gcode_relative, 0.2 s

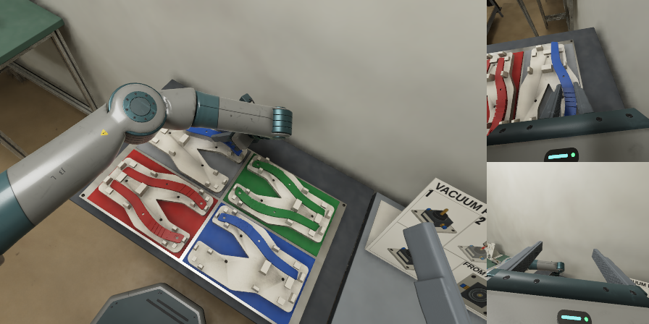R 457 -305 568, 87 50 -7, 47 -85 -24, 128. L 730 121 50, 1 65 -76, 100 -1 0, 30. Base. Camera 290 -113 803, 46 14 -88, 49 -86 13

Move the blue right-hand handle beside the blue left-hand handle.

T2 G91 G1 X-15.1 Y-15.8 Z2.3 A0.1 B0.1 C-11.6 S0.2
